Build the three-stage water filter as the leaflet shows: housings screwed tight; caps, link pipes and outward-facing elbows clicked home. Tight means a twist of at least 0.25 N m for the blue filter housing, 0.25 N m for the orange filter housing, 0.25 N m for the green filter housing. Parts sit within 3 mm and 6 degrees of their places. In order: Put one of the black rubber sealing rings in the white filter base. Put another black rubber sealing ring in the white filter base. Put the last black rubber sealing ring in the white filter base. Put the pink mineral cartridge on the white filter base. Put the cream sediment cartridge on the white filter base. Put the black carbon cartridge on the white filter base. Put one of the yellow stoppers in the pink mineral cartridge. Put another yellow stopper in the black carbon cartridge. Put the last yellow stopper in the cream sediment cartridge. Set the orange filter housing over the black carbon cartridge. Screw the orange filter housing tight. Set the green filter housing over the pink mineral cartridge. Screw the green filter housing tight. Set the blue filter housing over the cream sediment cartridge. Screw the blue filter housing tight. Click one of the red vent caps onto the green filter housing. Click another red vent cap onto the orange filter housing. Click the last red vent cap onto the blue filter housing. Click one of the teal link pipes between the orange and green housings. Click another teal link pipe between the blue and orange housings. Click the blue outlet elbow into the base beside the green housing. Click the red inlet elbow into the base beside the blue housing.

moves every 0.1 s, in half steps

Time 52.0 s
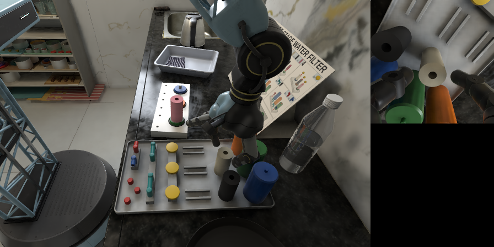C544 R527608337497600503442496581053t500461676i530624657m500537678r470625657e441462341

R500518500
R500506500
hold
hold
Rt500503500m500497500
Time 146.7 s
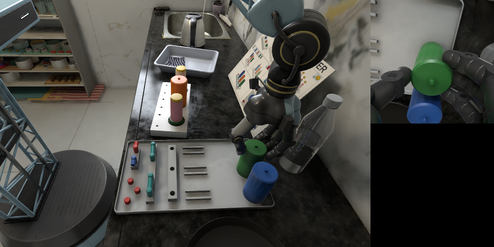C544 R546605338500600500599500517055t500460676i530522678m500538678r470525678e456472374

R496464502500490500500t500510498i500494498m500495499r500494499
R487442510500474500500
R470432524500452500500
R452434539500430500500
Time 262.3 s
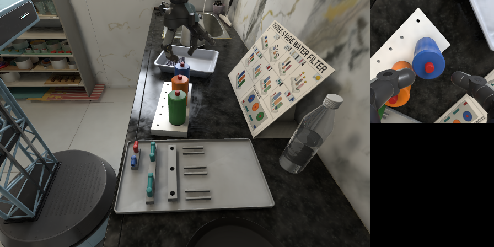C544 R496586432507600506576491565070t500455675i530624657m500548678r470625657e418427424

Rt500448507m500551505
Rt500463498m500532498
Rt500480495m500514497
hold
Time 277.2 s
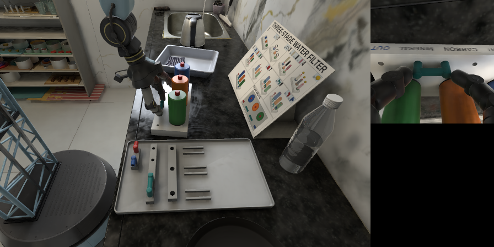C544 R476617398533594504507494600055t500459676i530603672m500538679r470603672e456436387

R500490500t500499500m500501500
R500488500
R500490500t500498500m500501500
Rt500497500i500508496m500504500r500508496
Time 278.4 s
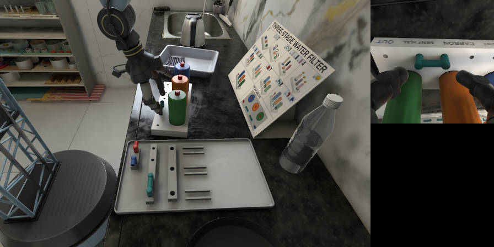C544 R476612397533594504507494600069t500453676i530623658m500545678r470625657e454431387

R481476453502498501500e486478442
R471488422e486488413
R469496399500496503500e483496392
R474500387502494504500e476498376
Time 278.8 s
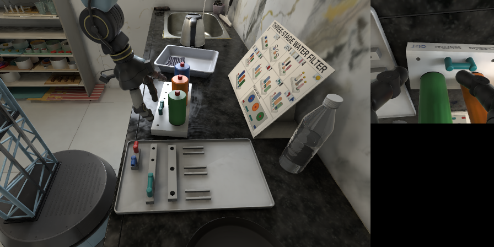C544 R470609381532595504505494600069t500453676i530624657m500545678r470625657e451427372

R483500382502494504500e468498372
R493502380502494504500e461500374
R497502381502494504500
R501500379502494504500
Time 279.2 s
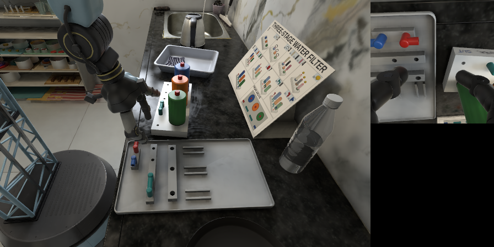C544 R469609357529595507500492600069t500453676i530624657m500545678r470625657e444427348

R503500380502494504500
R510500381502494504500
R518502385502494504500
R527502390500496503500
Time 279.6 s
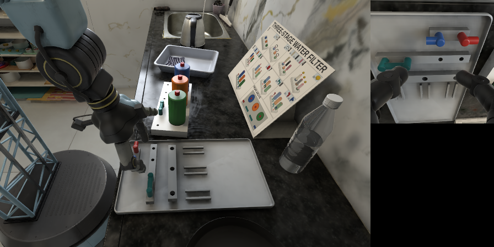C544 R471609334526596509496492600069t500453676i530624657m500545678r470625657e431429324

R530506401500496503500
R527512429
R519518456
R508514484
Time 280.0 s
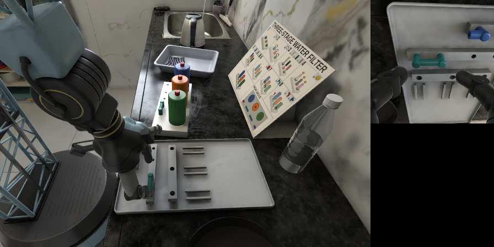C544 R476612320525596510495491599069t500453676i530624657m500545678r470625657e422434310

R504506495
R500500500500500500500
hold
hold
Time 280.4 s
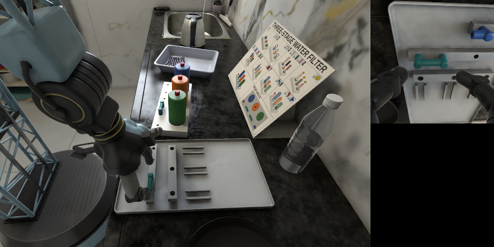C544 R476612320525596510495491599069t500453676i530624657m500545678r470625657e422435309

R502518501
R502534501
R502542501
R503532500
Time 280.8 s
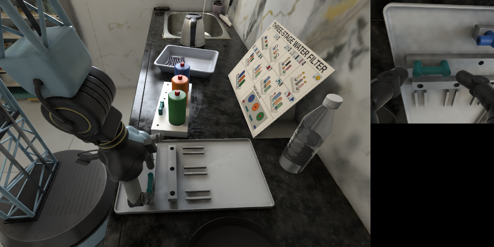C544 R477618320525596510495491599069t500453676i530624657m500545678r470625657e424440309

R500518500
R500508500
hold
hold
hold
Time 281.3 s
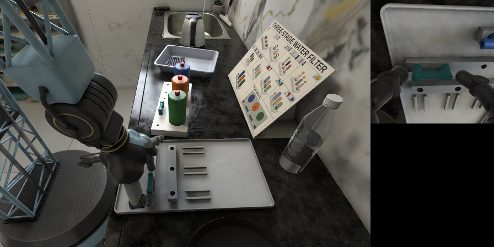C544 R477620320525596510495491599069t500453676i530624657m500545678r470625657e425442309

Rt500504500m500497500
Rt500505500m500495500
Rt500505500m500495500
Rt500505500m500495500
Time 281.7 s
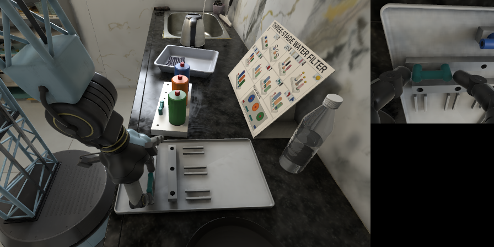C544 R477620320525596510495491599061t500457676i530624657m500541678r470625657e426442309

Rt500505500m500495500
Rt500505500m500495500
Rt500501500m500499500
Rt500505499i500498502m500492499r500499501
Rt500509498i500493506m500485497r500495505
Rt500512497i500493506m500481495r500491508
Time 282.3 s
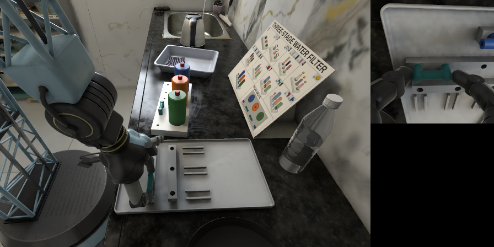C544 R477620320525596510495491599055t500460676i530622659m500538678r470623658e426442309

R499488502i500492506r500491507
R499466502t500513497i500492506m500481495r500492506
R492446509i500492506r500492506
R482438524501500498500i500492505r500492505
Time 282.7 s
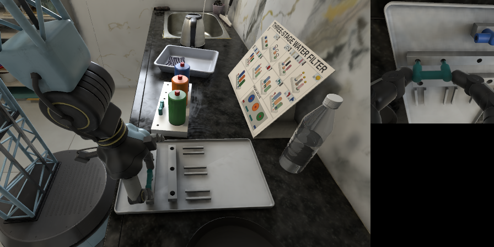C544 R476614321525596510495491599053t500460676i530613667m500537678r470613667e423437310

R470440548501502496500i500492505r500492505
R457448571501502496500i500492505e510436557
R450460591501502496500i500492505r500494503e526444576
R454470602499504494500i500492504r500494503e536456585
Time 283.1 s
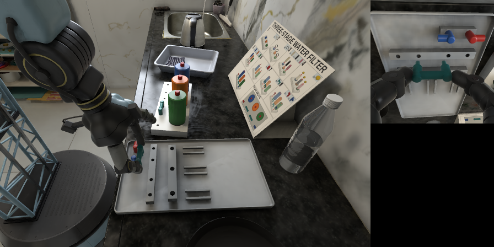C544 R468604334528595510496491599053t500460676i530603673m500537678r470604672e425424320

R463478610499504494500e546468592
R472484612499504494500r500494503e552478597
R482488615499504494500i500496501e552488603
R488492618501504493500e551496605
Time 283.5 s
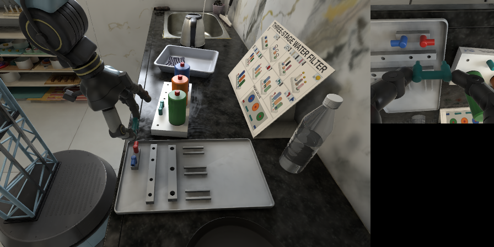C544 R463600356533594509499491600053t500461676i530597675m500537678r470598675e435419339

R493494619501504493500i500498501r500497501e548502605
R497496617501504493500e547506606
R501498618499504494500e542508610
R507500617499504494500e536512610
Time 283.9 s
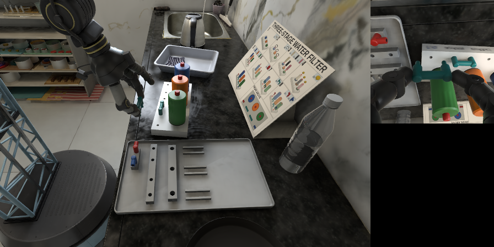C544 R462599379538592508501491600053t500461676i530595676m500537678r470594676e444420361

R511504618501504493500e532514612
R518506616499504492500e529518612
R529512612499502492500e525520611
R543518608499502494500e520524607
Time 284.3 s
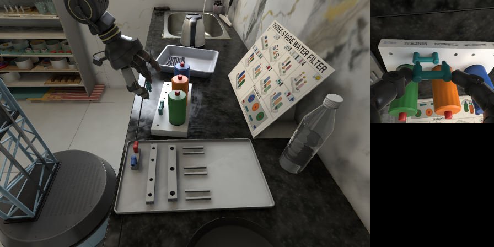C544 R465600400542591507504491600053t500461676i530595676m500537678r470594676e450423383

R550530596499502494500e520532595
R552540582499504494500
R538548560
R525548536
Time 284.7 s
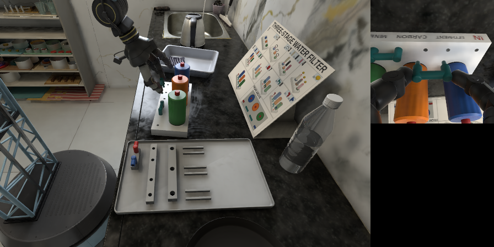C544 R475608419545589505506492599053t500461676i530595676m500537678r470594676e454432400

R511536515501500498500
R503518503
hold
hold
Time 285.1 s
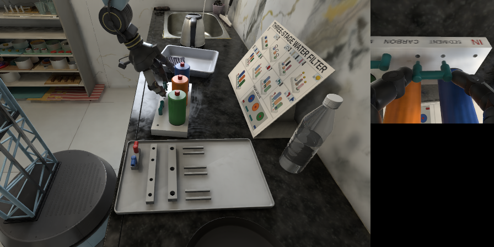C544 R477613421546589505506491599053t500461676i530595676m500537678r470594676e456437402

hold
R500506500t500515497i500501500m500478495r500501500
R498512499t500520495m500471492
R497514500t500521495m500470491
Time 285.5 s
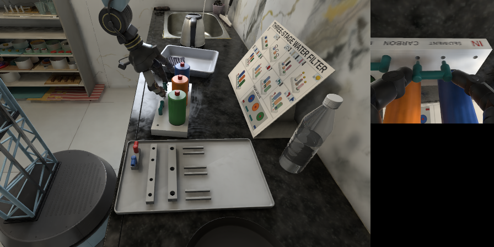C544 R476614421545589506506491599053t500461676i530596676m500537678r470596676e457438402

R498510499i500499500r500499500
R497504500
R496502499
R494502501499500502500
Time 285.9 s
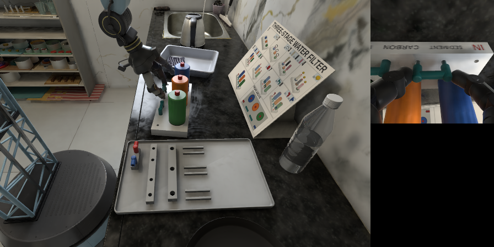C544 R476615421546589506506491599052t500461676i530594676m500537678r470594676e458439402

R494502501499500504500
R502502501500500513500
R508502499502500523500
R514502499502500525500
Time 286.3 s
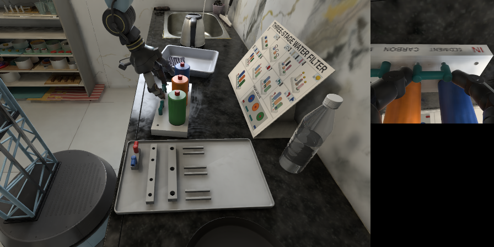C544 R476616421539592506506491599052t500461676i530595676m500537678r470594676e457437402

R514502499502500525500
R510502500502500520500
R506502499501500511500
R503502500501500506500
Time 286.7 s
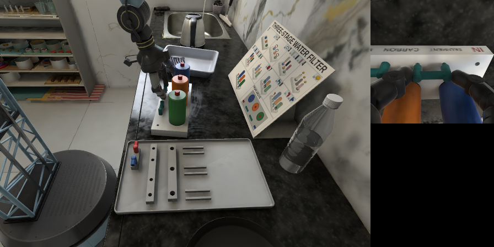C544 R478616421526596507507491599052t500461676i530595676m500537678r470594676e456434402

hold
R500500500
hold
hold
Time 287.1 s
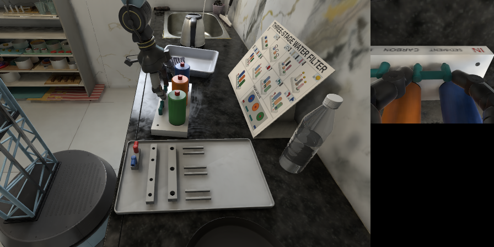C544 R478616421525597507508491599052t500461676i530595676m500537678r470594676e456434402

R500504500
R500510500500502500500
R500512500
R502512501
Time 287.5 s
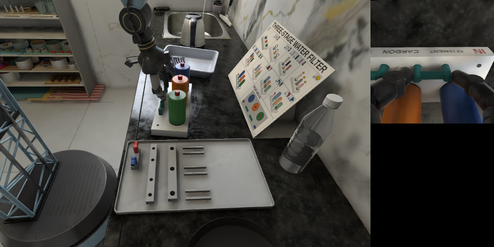C544 R478618421525597507508491599052t500461676i530595676m500537678r470594676e456436402

R502512501
R502514501e508516491
R502518501e509518489
R504520501
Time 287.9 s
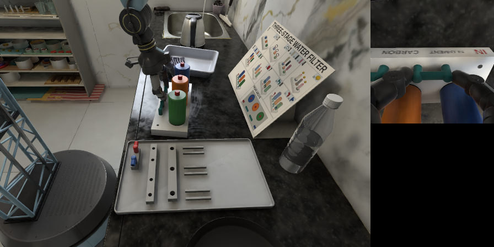C544 R478618421526596506508491599052t500461676i530595676m500537677r470594676e457437402

hold
R503518503
hold
hold
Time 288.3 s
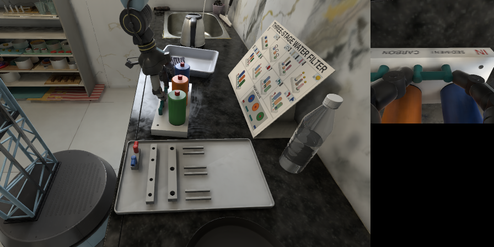C544 R478619421525597506509492599052t500462675i530595676m500537677r470594676e457437403

R502512501t500515497i500499500m500476495
R500504503t500512498m500481496
R499498502t500509498m500485497
R499494502t500508499m500488498
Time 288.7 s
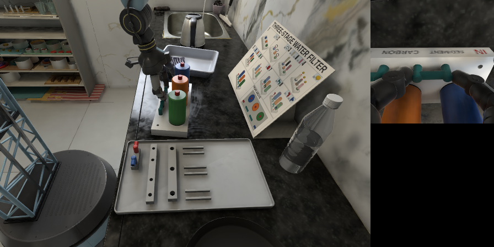C544 R478618421525597506508492599053t500461676i530593676m500537678r470594676e456436402

R499490502t500507499i500501500m500490499
R499488502t500506499i500502500m500492499
R500488500i500503499m500493499r500503499
Rt500506499i500505498r500505498
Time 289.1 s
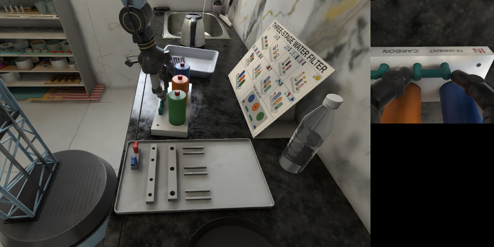C544 R478617421525597506508491599054t500460676i530596676m500537678r470595676e456435402

Ri500506497m500494499r500507497
Rt500505499i500507496r500507496
Ri500506496m500495499r500506496
Rt500503500i500501499m500497500r500501499
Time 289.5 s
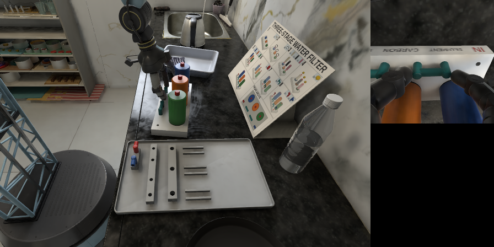C544 R478617421525597507508491599054t500460676i530603672m500537678r470603672e456435401

R499494502t500501500i500496502m500499500r500496502
R499490502t500499500m500501500
R500488500i500497502
R500490500t500499500m500502500
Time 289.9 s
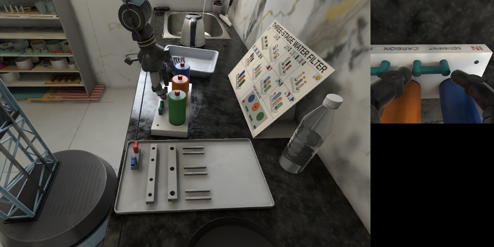C544 R478615421525596507508491599056t500458676i530600674m500538679r470600674e455433402

Rt500499500m500502500
Rt500495500i500510494m500506500r500510495
Rt500493500i500516491m500507500r500515491
Ri500516490r500516490
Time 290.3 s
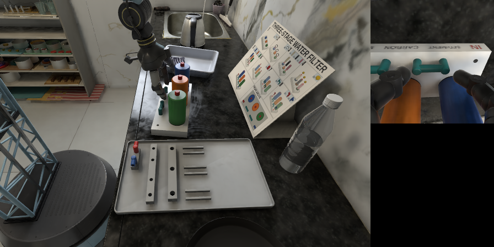C544 R478614421525597507508491599064t500455676i530608670m500543679r470607670e455433402

Ri500515489r500515489
R498498499t500503500i500511491m500497500r500513490
R500480497500498500500t500507500m500493500
R498460493500494500500t500511500m500490500
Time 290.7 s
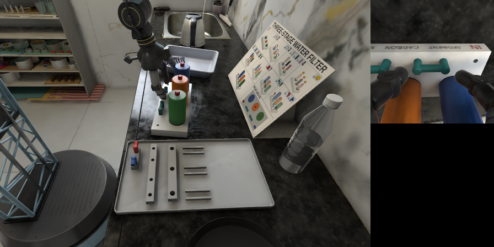C544 R478613421525597507508491599065t500455676i530624658m500542679r470623658e454431402

R496452476499488502500t500512500m500489500
R490460455499482504500t500512500m500488500
R489478429501472506500t500512499m500488499
R486492408499462507500t500505498m500493498r500499501
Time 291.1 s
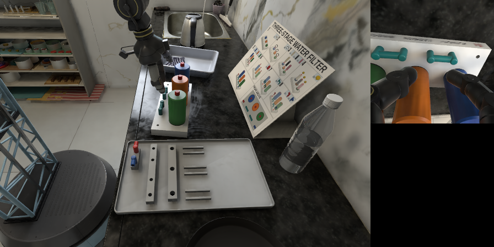C544 R476605413523597509496492600038t500468676i530625657m500529678r470625657e451424393

R483502395498454509500t500516495i500497503m500478492r500496504
R482506397497450510500t500502500i500500499m500498500r500500499
R483510398497448510500t500503500i500500499m500497500r500500499
R483510398494446511500t500512497i500497502m500485495r500499501
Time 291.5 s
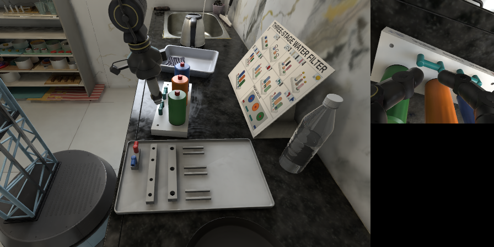C544 R473606396514598513467492594019t500476674i530623658m500518675r470621660e449424370

R485510399492444509500t500499501i500502499m500504502r500504496
R482508402492444509500r500503497
R484508401494446508500r500505496
R482508399492448506500e483510439
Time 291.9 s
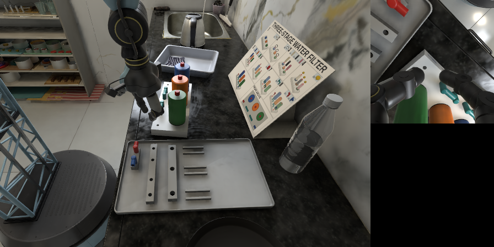C544 R469608373502599512430493571023t500476675i530625657m500522678r470619662e445426352

R483510398491448505500e486510452
R482508402491450505500r500505496
R484508401492456504500
R484508404493464502500r500502498
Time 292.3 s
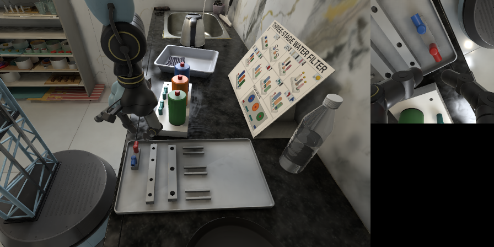C544 R466610352496600506410494543025t500475675i530624657m500523678r470624657e441428341

R486510423493474502500
R489508447494484501500
R493506474
R496502489
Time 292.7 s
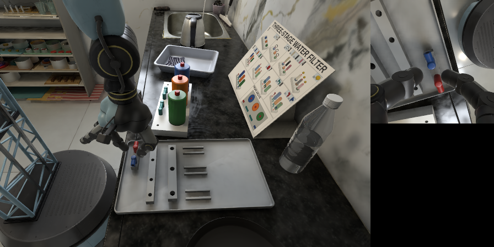C544 R463612340495600502405494531025t500474675i530624657m500523678r470625657e439430335

hold
hold
hold
R500518500
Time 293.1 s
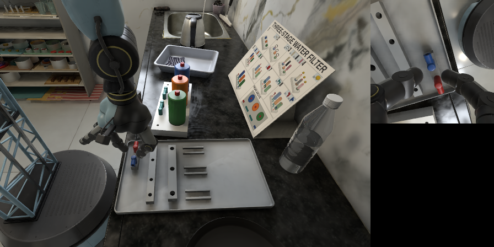C544 R463612340495600502405495531025t500474675i530624657m500523678r470625657e439430335

R501536498
R500544500500498500500
R503534500
R499518502
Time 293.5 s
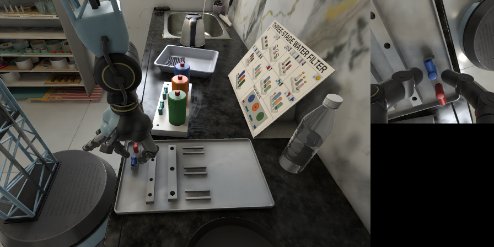C544 R463618340495600502405494530026t500474675i530624657m500523678r470625657e442436335

R500506500
hold
hold
Rt500502500m500497500
Rt500504500m500495500
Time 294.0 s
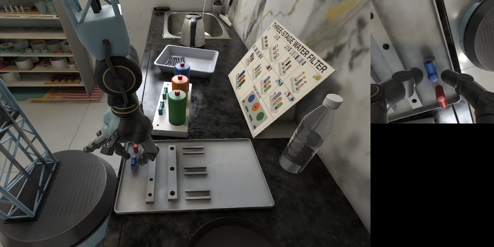C544 R463620340495600502405495530024t500475675i530624657m500522678r470625657e443437335

hold
Rt500504500m500495500
Rt500504500m500495500
Rt500504500m500495500
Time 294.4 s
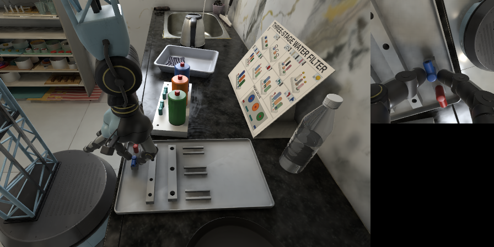C544 R463620340495600502405495530014t500480675i530624657m500516678r470625657e443437335

Rt500504501m500495500
Rt500501500m500498499
Rt500502499i500498501m500493497r500496503
Rt500505497i500494505m500489495r500493506
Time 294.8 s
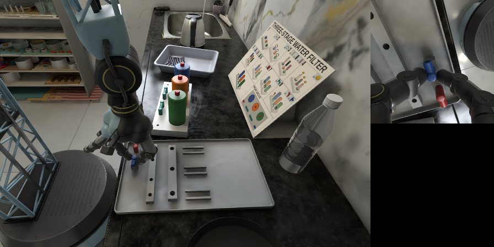C544 R463620340495600502405495530011t500480676i530622660m500515678r470623659e443437335

R500488500i500490508r500493506
R499464502t500507497i500492506r500492506
R501442508500502497500t500506498i500494504r500492506
R505432522499504494500r500492506
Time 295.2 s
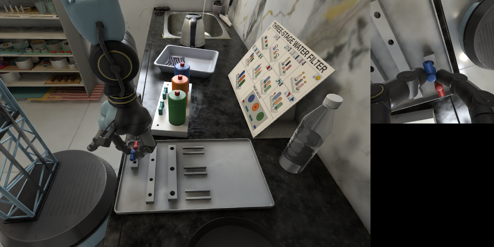C544 R463612341496600502405496531010t500481675i530607671m500514678r470613666e440431336

R513436547500506490500i500501500r500492505
R521448575502508488500r500492505
R524468590500508487500i500503498r500492505
R523490592500508487500i500499500r500492505
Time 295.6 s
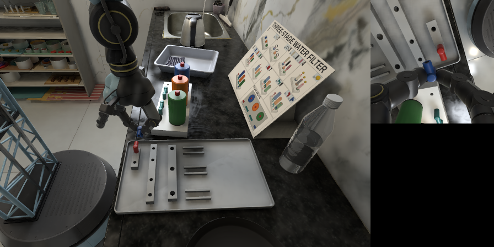C544 R468603355505600502407504536010t500481675i530608670m500514678r470604672e440420349

R523506589500508487500
R522524586500508487500i500497502r500496502e544520619
R524540584499506486500i500495503e547534619
R521544572499504489500e541542607
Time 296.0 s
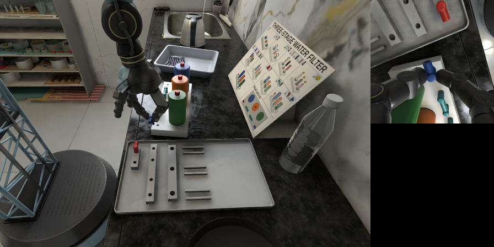C544 R472609372514599501410512541010t500481675i530604673m500514678r470599675e449423372

R513538553498504493500i500498501r500498501e530538582
R507522529i500499500e516522550
Re506510521
Ri500498501
